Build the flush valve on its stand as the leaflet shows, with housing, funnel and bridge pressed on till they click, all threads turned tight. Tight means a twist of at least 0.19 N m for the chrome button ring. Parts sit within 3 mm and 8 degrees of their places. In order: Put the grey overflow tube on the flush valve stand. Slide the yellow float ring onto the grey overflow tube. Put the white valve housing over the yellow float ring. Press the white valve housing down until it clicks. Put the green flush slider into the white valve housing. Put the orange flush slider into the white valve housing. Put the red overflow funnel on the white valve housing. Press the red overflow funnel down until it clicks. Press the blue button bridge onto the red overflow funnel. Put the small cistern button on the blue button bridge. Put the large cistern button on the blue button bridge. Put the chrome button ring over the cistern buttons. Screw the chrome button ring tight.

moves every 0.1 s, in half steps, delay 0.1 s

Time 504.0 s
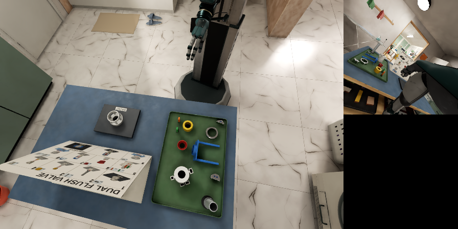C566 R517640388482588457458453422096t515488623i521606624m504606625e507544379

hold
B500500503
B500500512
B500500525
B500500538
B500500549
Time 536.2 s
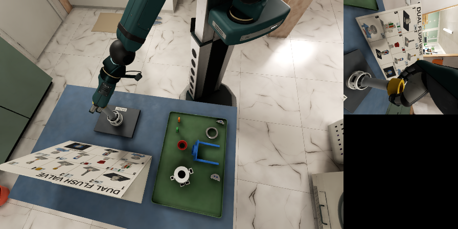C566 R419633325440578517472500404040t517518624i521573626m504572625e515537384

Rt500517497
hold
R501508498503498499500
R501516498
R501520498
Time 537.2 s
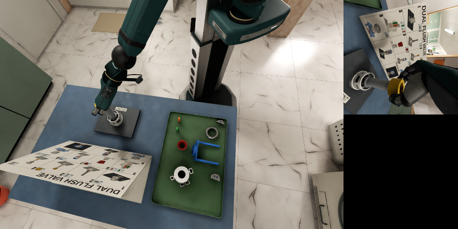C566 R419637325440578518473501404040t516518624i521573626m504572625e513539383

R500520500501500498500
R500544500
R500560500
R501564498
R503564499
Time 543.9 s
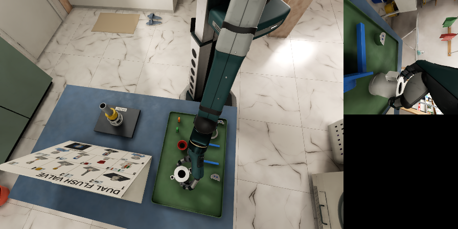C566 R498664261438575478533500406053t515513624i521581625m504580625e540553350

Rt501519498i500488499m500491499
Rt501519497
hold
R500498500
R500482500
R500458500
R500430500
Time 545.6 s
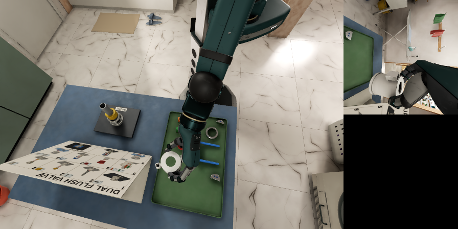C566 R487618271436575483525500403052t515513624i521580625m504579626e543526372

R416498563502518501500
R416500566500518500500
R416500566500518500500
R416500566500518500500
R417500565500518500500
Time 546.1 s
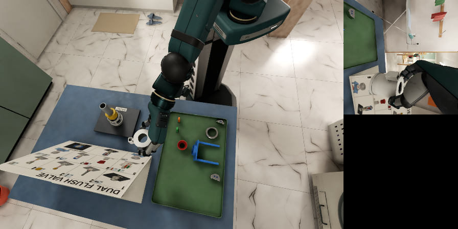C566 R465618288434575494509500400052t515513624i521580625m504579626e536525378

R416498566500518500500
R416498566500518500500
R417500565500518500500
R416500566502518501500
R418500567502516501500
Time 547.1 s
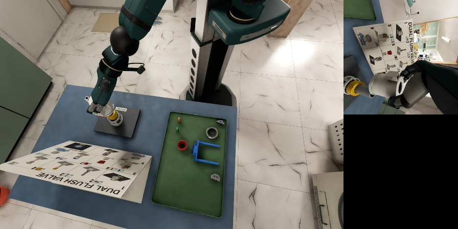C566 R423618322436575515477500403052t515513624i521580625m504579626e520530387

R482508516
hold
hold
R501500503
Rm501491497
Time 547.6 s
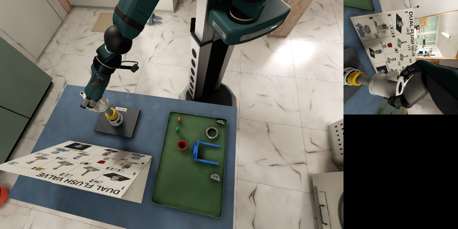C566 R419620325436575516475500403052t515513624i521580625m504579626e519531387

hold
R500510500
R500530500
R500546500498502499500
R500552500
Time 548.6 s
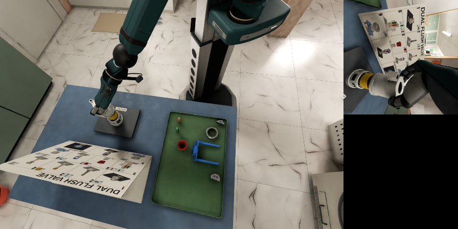C566 R419636325437576517473499404052t515512624i521580625m504579625e513538384

hold
hold
hold
R500506500
R500512500
R500514500
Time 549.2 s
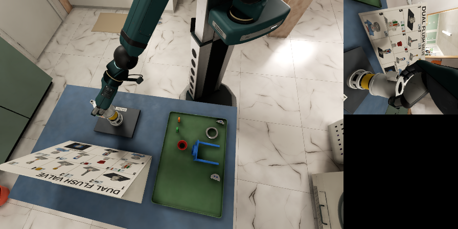C566 R419638325437576516473499404052t515512624i521580625m504579625e513539383

R501516498
R503520499
R500522500
R500522500
R500520500
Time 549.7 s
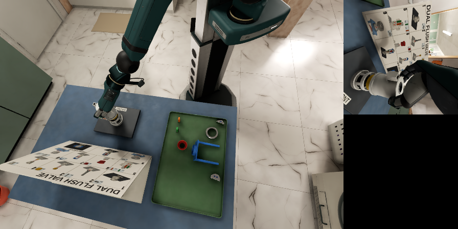C566 R419643325437576516473499404052t515512624i521580625m504579625e511542382

R502514501
hold
hold
hold
R500508500
R501520498
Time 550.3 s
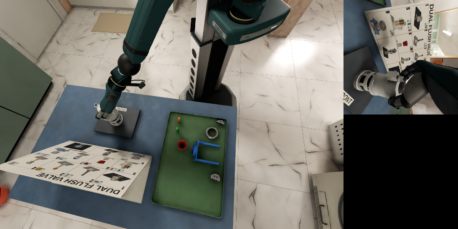C566 R419646325437576516473499404052t515512624i521580625m504579625e510543381

R501526498
R500524500t501515498i499492499m500494499
R502514501t500505500i500497500m500498500
Rt500499500i500501500m500501500
Rt500497500i500503500m500503500
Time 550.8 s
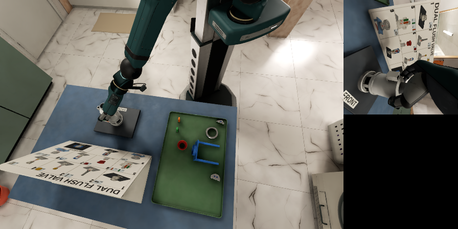C566 R419650325437576516473499404054t515511624i521581625m504580625e509546380

Rt500495500i500505500m500505500
Rt500484500i500517500m500517500
R500500500t500484500i500518500m500518500
Ri500513500m500513500
Rt500497500i500503500
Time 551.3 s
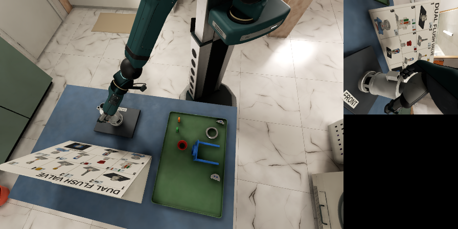C566 R419650325437576516473499404090t515494625i521600626m504599626e509546380

Ri500499500
R500496500
R501482498
R502466497
R505464493498500499500
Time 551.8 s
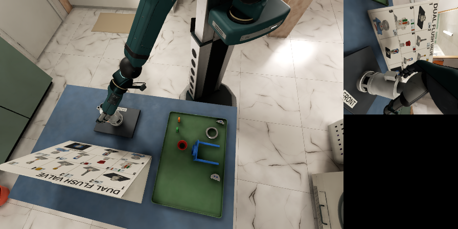C566 R419647325437576516474498404090t515495625i521599626m504600626e510544381

R506474492493504495500
R500480490483514489500
R494482491474524482500
R489484498467532477500
R487486501464538475500
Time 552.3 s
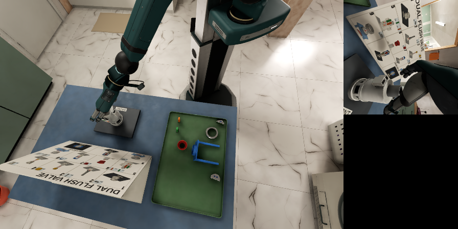C566 R419641323449585511457486411090t515495625i521599626m504600626e511542382

R487488505462538474500
R488492507462540474500
R488494507461538476500
R491498506464536478500
R497502505471528483500
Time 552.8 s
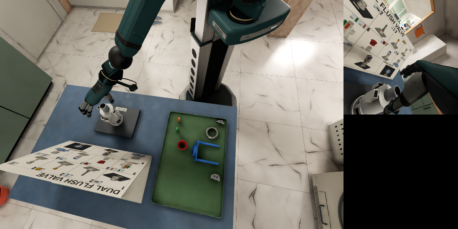C566 R417640323472596492425473440090t515495625i521599626m504600626e510542384

R502506501482518488500
R503516495492508494500
R504526491
R505526486500498500500
R506520485
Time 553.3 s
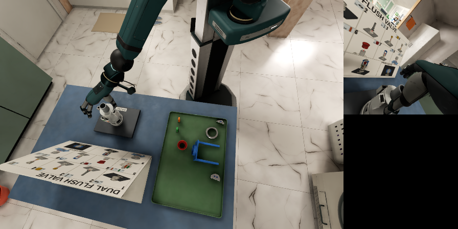C566 R418644321477596486419473449090t515495625i521599626m504600626e508545383

R504512481500496500500
R502504475
R499500473500496500500
R496500473
R491500474499498502500
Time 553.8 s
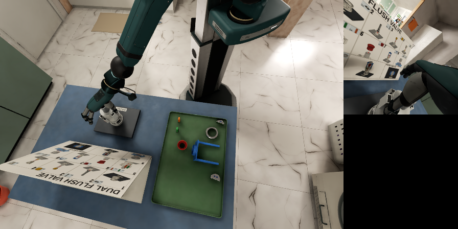C566 R418646315477596485420473446090t515494625i521599626m504600626e508548380

R489500478499498502500
R487500479
R484498482
R481500485
R479500488
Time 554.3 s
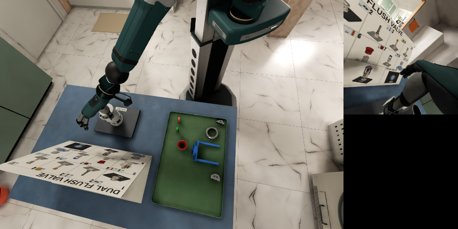C566 R414646310477596484421472446090t515494625i521599626m504600626e506553378

R478498490
R477500494
R475500498500502500500
R476500500
R476498503500502500500
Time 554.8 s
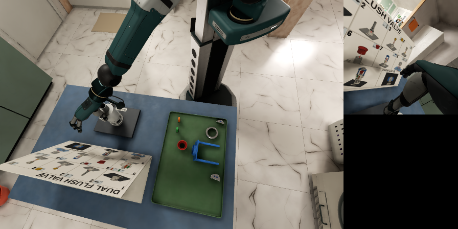C566 R407646308477596485420473446090t515494625i521599626m504600626e503558377

R478500507500502500500
R476500510499504502500
R477500513
R480500515500504500500
R482500519
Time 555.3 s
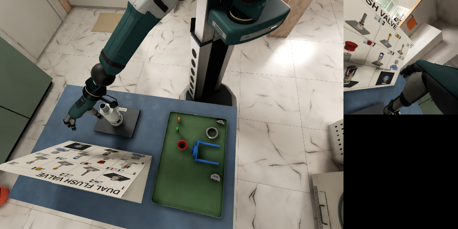C566 R401646311477596485419473449090t515494625i521599626m504600626e501562378

R484500520500504500500
R485500521500504500500
R490498522
R493498522500502500500
R496498509
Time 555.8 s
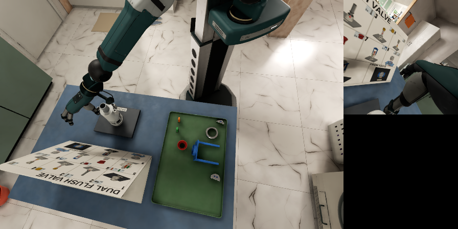C566 R398646317476596486417473451090t515494625i521599626m504600626e499562380

R499498497
R501484496
R501464498
R502444501
R506432502501500498500t500504500i500495500m500495500
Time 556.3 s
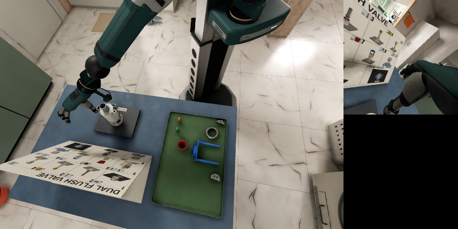C566 R398639316476596486417472451090t515494625i521599626m504600626e501558381

R527436511506500492500t500510500i500489500m500489500
R544450520510498485500t500510500i500489500m500489500
R550470522511498483500t500509500i500490500m500488500
R545488519510500482500t500509500i500489500m500488500
R545504519511500481500t500509500i500489500m500488500
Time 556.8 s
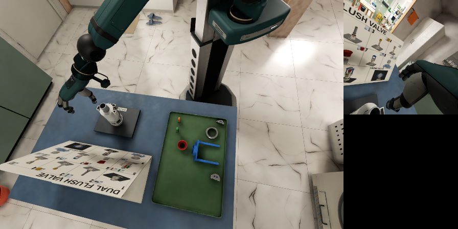C566 R408628321488599493415486449061t515507625i521584626m504584626e507545384

R549516521511498481500t500508500i500489500m500488500
R544542518510498485500t500508500m500494500
R531564511507500490500t500509500i500494500m500494500
R515566506505500493500t500499499i500498499m500499499
R504552501t500504499i500493499m500495499
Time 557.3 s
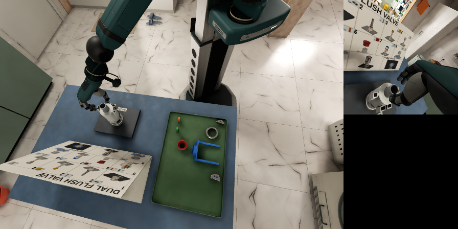C566 R418640325500600500415500448038t515519625i521572626m504571625e507545384

R502530501t500505500i500498500m500498500
Rt500507499i500497500m500498500
Rt501513497i500493498m500496499
Rt500501500i500501500m500501500
hold
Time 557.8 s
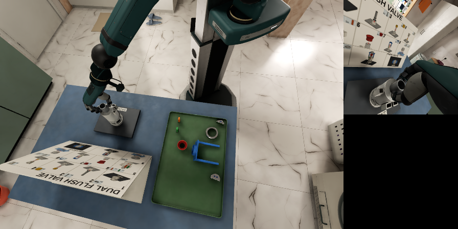C566 R418644326500600500415500448025t516527623i521566625m504567625e506547383

Ri500504501
hold
hold
R500476500
R497450501497502501500t500494500i500505500m500506500
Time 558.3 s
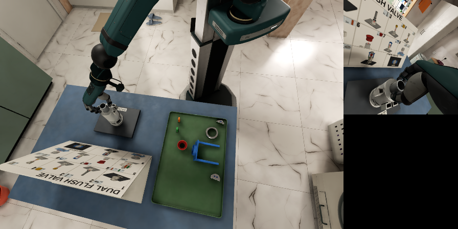C566 R418642325500600500415500448032t515524624i521570625m504570625e507546384

R488432507491510503500t500483500i500517500m500517500
R477430513482518509500t500477500i500523500m500521500
R462452520469528513500m500518500
R454476529460536516500
R450490531453536519500
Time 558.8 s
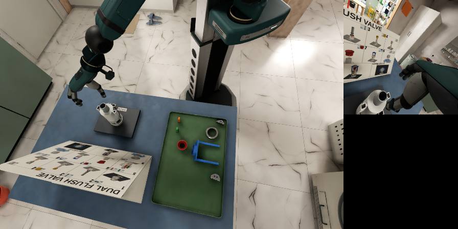C566 R410628329489597480407483468078t515501625i521594626m504593625e509539389

R453498531453532519500
R464528524463524516500
R476560518476516510500
R486570510487508505500
R495562504
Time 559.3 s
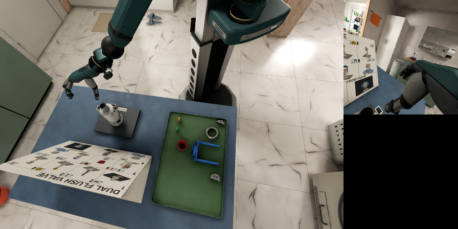C566 R401637333472585457406466495080t515500624i521594626m504594625e503546390

R501534503
R502510501
hold
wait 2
R500502500
R500512500
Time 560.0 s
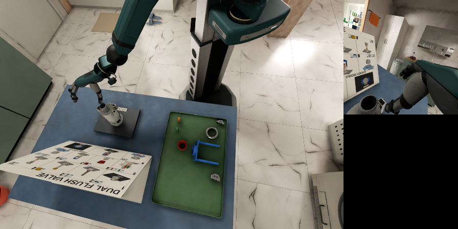C566 R401641333471585456406466495080t515499624i521594626m504594625e502549389

R500522500
R497522498
R495516494
R492508490
R492502490
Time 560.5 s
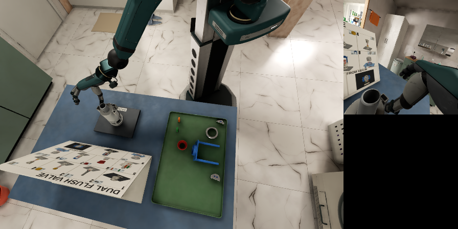C566 R400646332471585456406466495080t515499624i521594626m504594625e500553388

hold
R502498504
R504484505
R502464501
R500442500
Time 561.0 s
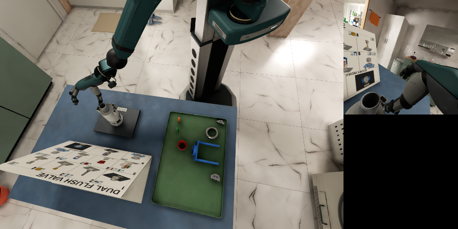C566 R400642332471585456406466495080t515499624i521594626m504594625e501551388

R504430498504498498500t500506500i500495500m500494500
R520434492519490494500t500512500i500489500m500488500
R537446482532480488500t500512500i500489500m500488500
R547466477540472484500t500511500i500489500m500488500
R550486476543468483500t500510500i500489500m500488500
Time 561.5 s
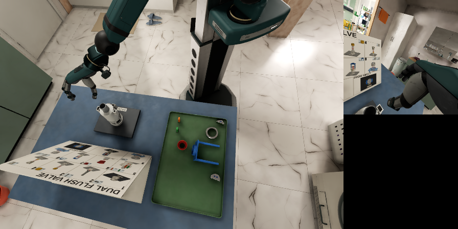C566 R407628330483594472406476476055t515512625i521582626m504581625e509540389

R549502475541466482500t500510500i500488500m500488500
R547516477538466483500t500509500i500494500m500495500
R537544482529474486500t500503500i500495500m500496500
R522568489518484491500t500503500
R510570492508492496500i500496499
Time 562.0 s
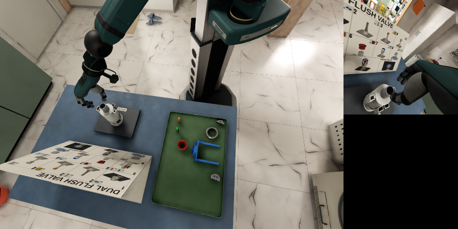C566 R418636326500600499414499449033t515522625i521570626m504570625e508543385

R503552495t500508498i500494499m500497499
R503528499t500501500i501500500m500500499
Ri500502500m500501500
hold
hold
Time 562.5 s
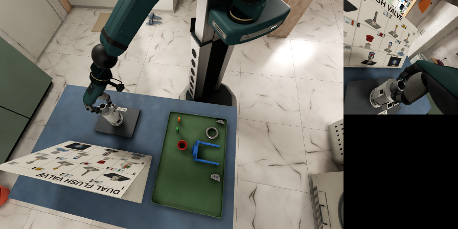C566 R418644325500600500415500448031t515524624i521569625m504570625e506547383

R498510499
R500518500
R500522500
R500522500
R500530500
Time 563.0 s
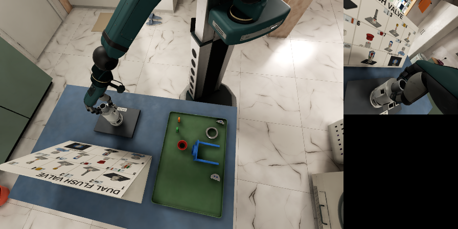C566 R418646325500600500415499448032t515523624i521570625m504570625e506548383

R500536500t500501500
R500536500
Rt500502500
Rt501503500m500499500
Rt501508499i500497500m500498500
R502534501t501513498i500494499m500496499
R502520501t501515497i500493499
